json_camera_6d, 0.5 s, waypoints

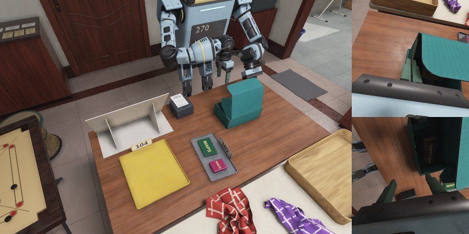R 280 -232 1166, 7 75 66, 38 59 -71, 76. L 479 -168 1168, 29 95 8, -92 30 -24, 2. Base. Camera 916, -2 -69 -73
{"right": {"position": [0.280, -0.232, 1.166], "rotation": [0.922, -0.298, 0.248, 0.382, 0.588, -0.713], "gripper": 0.076}, "left": {"position": [0.479, -0.168, 1.168], "rotation": [0.252, 0.010, -0.968, -0.925, 0.298, -0.238], "gripper": 0.002}, "base": [0.000, 0.000, 0.000]}

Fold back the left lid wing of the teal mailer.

{"right": {"position": [0.308, -0.173, 1.191], "rotation": [0.922, -0.298, 0.248, 0.382, 0.588, -0.713], "gripper": 0.076}, "left": {"position": [0.503, -0.167, 1.141], "rotation": [0.082, 0.282, -0.956, -0.992, 0.114, -0.051], "gripper": 0.000}, "base": [0.000, 0.000, 0.000]}
